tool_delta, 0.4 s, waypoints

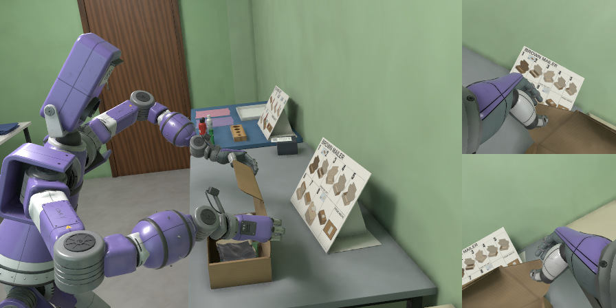R 51 552 992, 34 50 80, 92 1 -39, 32, tips 15 24 124, 21 70 125, 4 70 125, -12 71 122. L 17 555 1398, 47 50 -73, -84 0 -55, 32, tips 15 -24 124, 21 -71 125, 4 -70 125, -13 -71 122. Base. Camera 779, -3 33 95, 100 9 0

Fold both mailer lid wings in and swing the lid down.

R499496510500500500499t500500500i500500500m500500500 L499503511500500500501t500500500 B500500500
